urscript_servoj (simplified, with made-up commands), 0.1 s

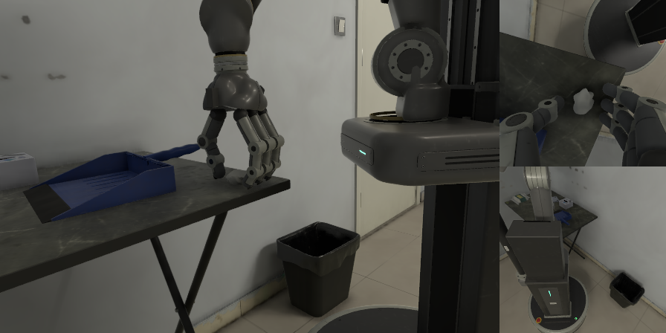R joints 17 2 24 140 -12 44 -150, 382 37 787, 0 0 -100, -82 57 0, 66, tips 0 -46 175, 30 44 178, 0 44 178, -30 44 178. Torso joints 576. Camera 354 683 938, 1 -98 -22, -100 1 -6
servoj([0.2970, 0.0268, 0.4136, 2.4489, -0.2145, 0.7731, -2.6093])
rq_move(145)
set_thumb([0.000, -0.046, 0.175])
set_index([0.030, 0.044, 0.178])
set_middle([0.000, 0.044, 0.178])
set_ring([-0.030, 0.044, 0.178])
set_torso([0.576])

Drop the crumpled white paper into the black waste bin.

rq_move(151)
set_thumb([0.000, -0.042, 0.175])
set_index([0.030, 0.040, 0.178])
set_middle([0.000, 0.040, 0.178])
set_ring([-0.030, 0.040, 0.178])
